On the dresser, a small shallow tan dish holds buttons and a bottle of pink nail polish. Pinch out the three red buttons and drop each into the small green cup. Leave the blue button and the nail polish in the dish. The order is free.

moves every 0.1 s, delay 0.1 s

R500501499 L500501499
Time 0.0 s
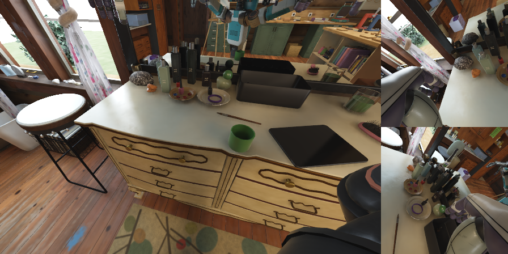C542 R577500354500600500449500586093t515490622i521603619m504605623r487605619l472601598e623495272 L459504354500600500551500414093t515510622i521397619m504395623r487394619l472398598e426488270

Rm500499500
Ri498500500m500485501r500493502l500498501
Ri496500500m500461494r500464501l501481507
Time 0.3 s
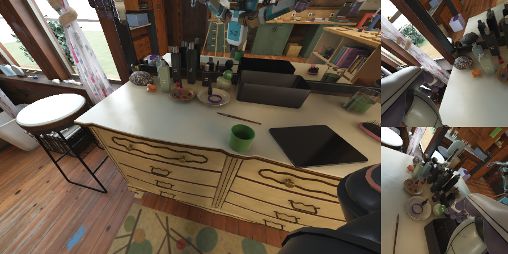C542 R577500354500600500449500586093t515490622i521603619m504604623r487605620l472601598e623495272 L459504354500600500551500414093t515510622i521397619m504395623r487394619l472398598e426488270

Ri495500500m501442477r501442485l504457503
Rm502449466r503439464l509440482
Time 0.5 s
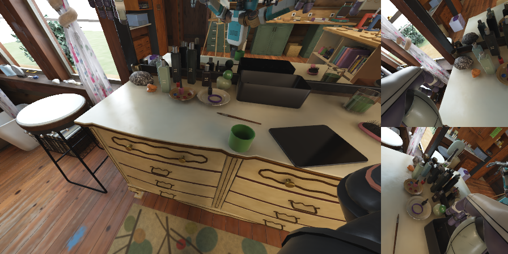C542 R577500354500600500449500586086t515490622i518603619m504578622r487583623l472591603e623495272 L459504354500600500551500414093t515510622i521397619m504395623r487394619l472398598e426488270

Rm502470470r504461462l509451468
Ri499500500r503484472l507474470
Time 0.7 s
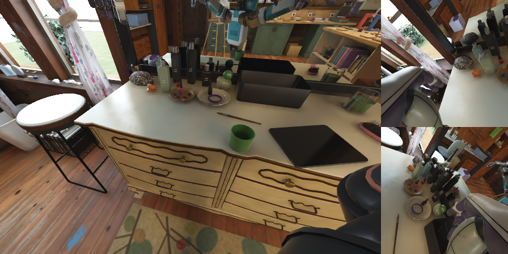C542 R577500354500600500449500586068t515490622i516603619m505543598r490540599l477548596e623495272 L459504354500600500551500414093t515510622i521397619m504395623r487394619l472398598e426488270

Rm501497493l503492483
Rl502499495
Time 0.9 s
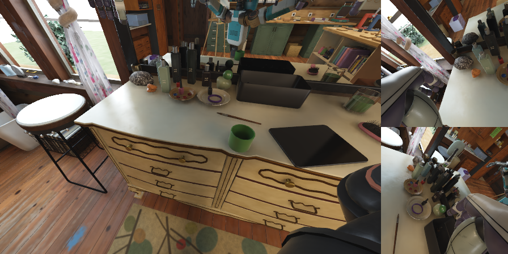C542 R577500354500600500449500586065t515490622i516603619m506537588r491532582l481533575e623495272 L459504354500600500551500414093t515510622i521397619m504395623r487394619l472398598e426488270

R500502500r500499497l501500498
R502505500500501500500l501500499
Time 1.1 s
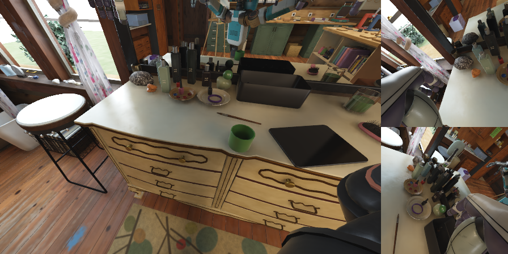C542 R577500354500600500449500586065t515490622i516603619m506537587r491532580l482533572e623495272 L459504354500600500551500414093t515510622i521397619m504395623r487394619l472398598e426488270

R504510502501503500500
R505514503501504501500e504511500
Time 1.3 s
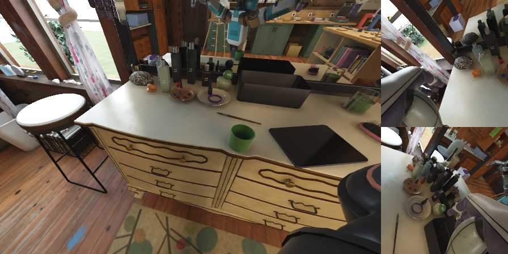C542 R578501354500600500450500587065t515490622i516603619m506537587r491532579l482533571e623495272 L459504354500600500551500414093t515510622i521397619m504395623r487394619l472398598e426488270

R505519505501506501500e506516502
R504524507502506501500e506518502
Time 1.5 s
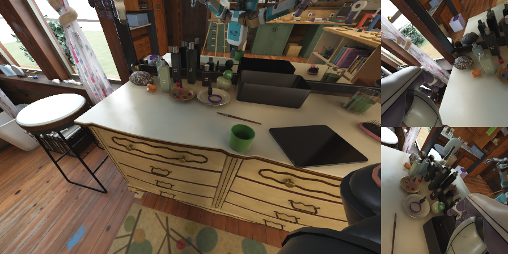C542 R579504355499600501453499588065t515490622i516603619m506537587r491531579l482532571e624498271 L459503354500600500551500414093t515510622i521397619m504395623r487394619l472398598e426488270

R502526508503506501500e506521503
R498527508503506501500e505524506
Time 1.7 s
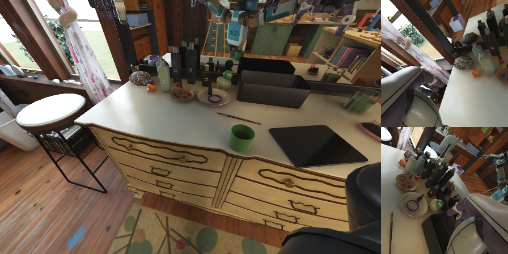C542 R580510357498600503458497591065t515490622i516603619m506537587r491531579l482532571e625502271 L459504354500600500551500414093t515510622i521397619m504395623r487394619l472398598e426488270

R493526509504506501500e504525508
R488525510505505501500e503525510 L500501500
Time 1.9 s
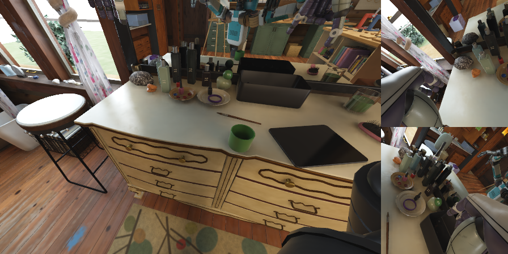C542 R579515359498600505462494592065t515490622i516603619m506537587r491531579l482532571e627508272 L459503354500600500551500414093t515510622i521397619m504395623r487394619l472398598e426488270

R483522510506503502500e500523514
R479518509506502502500e499521514
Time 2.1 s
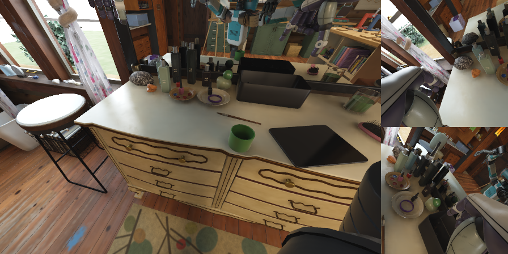C542 R576521362497599510465490593065t515490622i516603619m506537587r491531579l482532571e627513274 L459504354500600500551500414093t515510622i521397619m504395623r487394619l472398598e426489270

R477514508507501501500e498518514
R476510507507500501500e497517515
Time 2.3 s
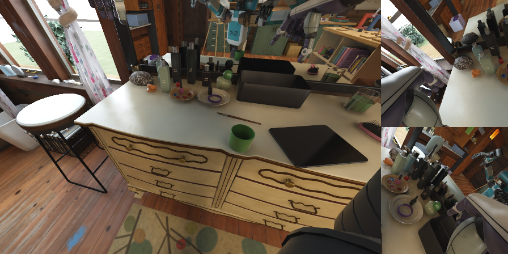C542 R571524364495599514467485593065t515490622i516603619m506537587r491531579l482532571e627518277 L459504354500600500551500414093t515510622i521397619m504395623r487394619l472398598e426488270

R478507505506500501500e497512513
R481505503505499501500e497510511
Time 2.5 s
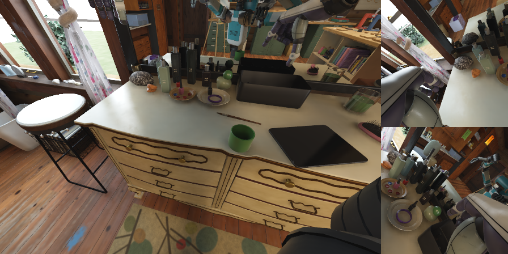C542 R565526366494598520467480592065t515490622i516603619m506537587r491531579l482532571e627522280 L459504354500600500551500414093t515510622i521397619m504395623r487394619l472398598e426488270

R485503501504499501500e498508508
R491501501503500501500
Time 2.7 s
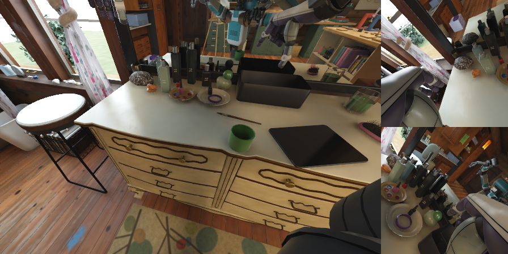C542 R561527366494597523466476591065t515490622i516603619m506537587r491531579l482532571e626524282 L459504354500600500551500414093t515510622i521397619m504395623r487394619l472398598e426488270

R496501500
hold
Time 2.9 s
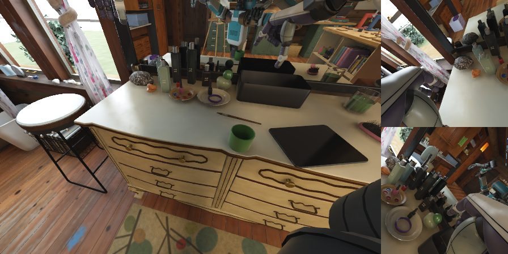C542 R560526367493597525467474591065t515490622i516603619m506537587r491531579l482532571e626525283 L459503354500600500551500414093t515510622i521397619m504395623r487394619l472398598e426488270

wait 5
R500502499
hold
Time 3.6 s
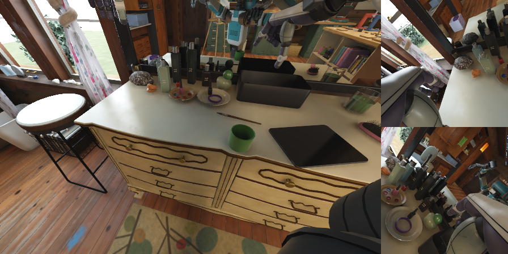C542 R560527367493597525467474591065t515490622i516603619m506537587r491531579l482532571e626525283 L459503354500600500551500414093t515510622i521397619m504395623r487394619l472398598e426488270

hold
R498502501
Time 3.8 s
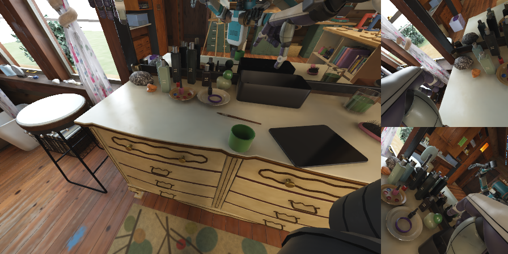C542 R560527366493597525467474591065t515490622i516603619m506537587r491531579l482532571e626525282 L459503354500600500551500414093t515510622i521397619m504395623r487394619l472398598e426488270

R488510508499502499500t500504500i500497501
R477519516498505498500t500508500i500494502
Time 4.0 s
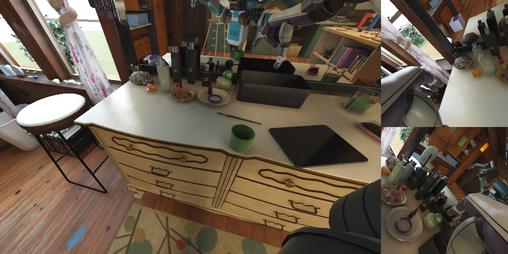C542 R559527367493597525467474591065t515490622i516603619m506537587r491531579l482532571e626525283 L459503354500600500551500414093t515510622i521397619m504395623r487394619l472398598e426488270

R469526522497508498500t500510500i500491503
R465528524496510498500t500510499i499490502
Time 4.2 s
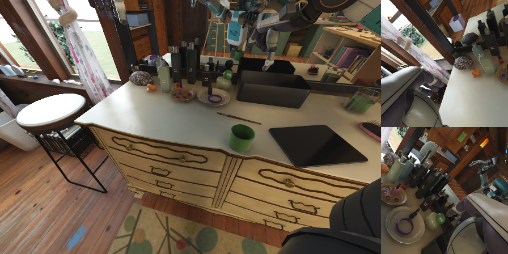C542 R553532371496597523471477593057t515496622i516599620m506537587r491531579l482532571e623524288 L459503354500600500551500414093t515510622i521397619m504395623r487394619l472398598e426488270

R464529524496511498500t500510496i499490497
R464529524496512497500t500511489i500490492
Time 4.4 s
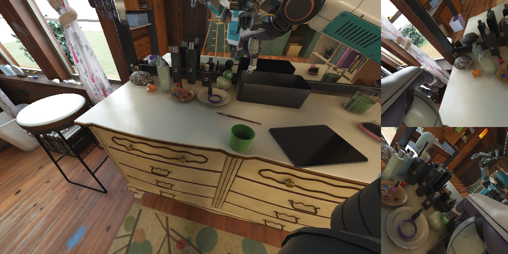C542 R545538377499598520478481596048t515502622i515592621m507537587r491531579l482532571e618525298 L459503354500600500551500414093t515510622i521397619m504395623r487394619l472398598e426488270

R464529524495513497500t500510487i500490486
R464529525494514498500t501510489i502490487e457506542
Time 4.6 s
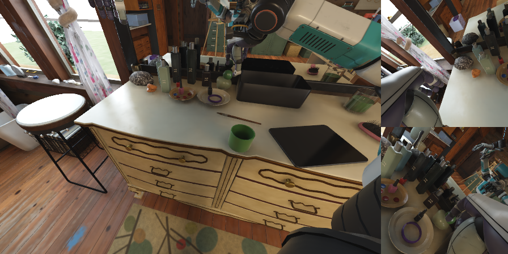C542 R537545382503599516487485598037t515510615i515586616m507537587r491531579l482532571e610527308 L459503354500600500551500414093t515510622i521397619m504395623r487394619l472398598e426488270

R464529525495513498500t501509492i501490491
R464528524495512498500t502510495i502490496
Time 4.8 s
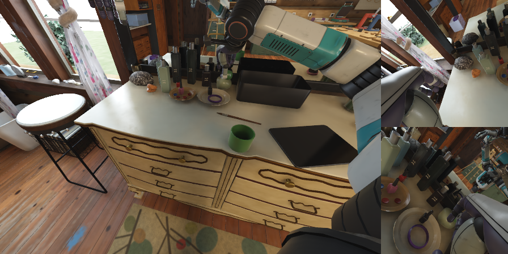C542 R529552388505599510498490599028t516515608i516579607m507537587r491531579l482532571e601529318 L459504354500600500551500414093t515510622i521397619m504395623r487394619l472398598e426489270

R464530524495512499500t501510497i501491499
R465529524496511499500t500503499i501496499r500500499l500500499
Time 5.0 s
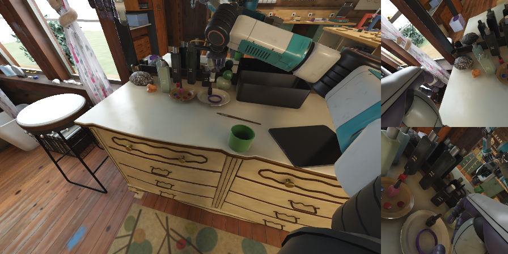C542 R521558393508600505507494600019t517521605i517573605m507537587r491531579l482532571e590531326 L459504354500600500551500414093t515510622i521397619m504395623r487394619l472398598e426489270

R467526522497509499500t500508498i501491497m500498497r500499496l501499497
R472522519498507500500t500500499i500498500m499500500r500500499l501500500
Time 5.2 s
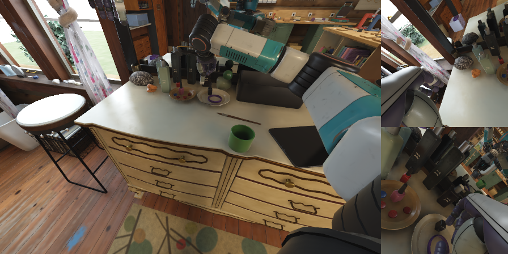C542 R513564398509600501515498599014t517525604i517570605m507537586r491531578l482532570e579533331 L459504354500600500551500414093t515510622i521397619m504395623r487394619l472398598e426489270

R484513511499503500500t501502500m500500501
Rt501504499i501495499m500501500r500500499l501500500
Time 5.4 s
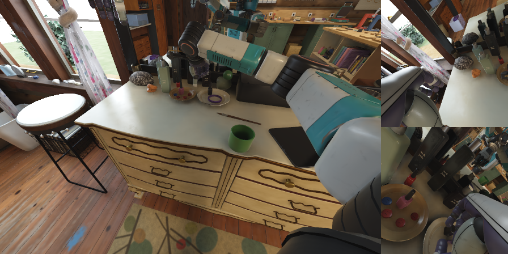C542 R508569402509600499520499598009t517527603i518566604m506536585r491531577l482532569e570535334 L459504354500600500551500414093t515510622i521397619m504395623r487394619l472398598e426489270

Rt500499501i500501501m500500501r500500501l500501501
Rt500499500
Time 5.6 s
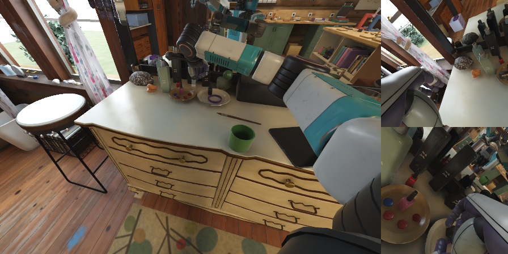C542 R507569402509600499520499598007t518529603i518565604m506536586r491531577l482532569e568535335 L459504354500600500551500414093t515510622i521397619m504395623r487394619l472398598e426489270

R499503502500500500500i499504501m500500501r500500501
R496512510499501497500e487497504
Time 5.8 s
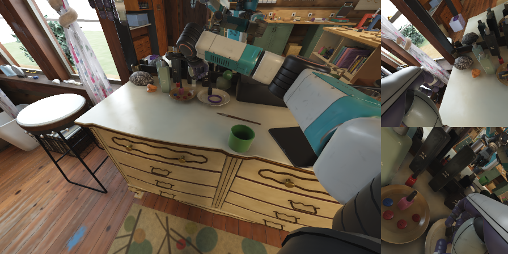C542 R507569402509600499519499598010t518527604i518567605m506536587r491531578l482533570e569535335 L459504354500600500551500414093t515510622i521397619m504395623r487394619l472398598e426489270

R492522518499502494500
R488530524499503491500
